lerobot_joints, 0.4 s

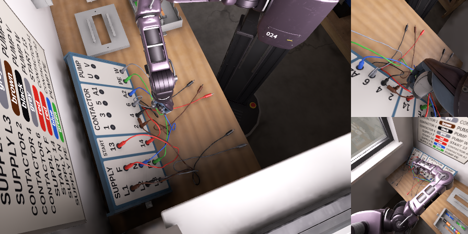R joints 115 61 -133 101 -83 66 87, 462 -345 164, 38 -48 -79, -46 64 -61, 0, tips 15 45 82, 16 43 93, 5 37 57, -9 35 51, -18 34 46. Torso joints 746. Base. Camera 750 -201 958, -33 -7 -94, -32 95 4
{"j1.pos": 114.9, "j2.pos": 61.3, "j3.pos": -132.7, "j4.pos": 100.6, "j5.pos": -82.6, "j6.pos": 66.5, "j7.pos": 86.9, "grip.pos": 0, "thumb_x.pos": 15.2, "thumb_y.pos": 45.5, "thumb_z.pos": 81.6, "index_x.pos": 15.8, "index_y.pos": 42.6, "index_z.pos": 92.8, "middle_x.pos": 5.4, "middle_y.pos": 36.7, "middle_z.pos": 57.0, "ring_x.pos": -8.6, "ring_y.pos": 34.8, "ring_z.pos": 50.8, "little_x.pos": -18.2, "little_y.pos": 34.0, "little_z.pos": 45.6, "t1.pos": 746.1, "forward.pos": 0.0, "left.pos": 0.0, "turn_left.pos": 0.0}

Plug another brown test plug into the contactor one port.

{"j1.pos": 109.5, "j2.pos": 61.5, "j3.pos": -128.6, "j4.pos": 96.6, "j5.pos": -83.6, "j6.pos": 66.5, "j7.pos": 84.1, "grip.pos": 0, "thumb_x.pos": 14.2, "thumb_y.pos": 33.5, "thumb_z.pos": 90.6, "index_x.pos": 15.3, "index_y.pos": 45.6, "index_z.pos": 91.3, "middle_x.pos": 5.4, "middle_y.pos": 36.7, "middle_z.pos": 58.4, "ring_x.pos": -8.6, "ring_y.pos": 34.3, "ring_z.pos": 52.3, "little_x.pos": -17.7, "little_y.pos": 34.0, "little_z.pos": 46.6, "t1.pos": 745.3, "forward.pos": 0.0, "left.pos": 0.0, "turn_left.pos": 0.0}
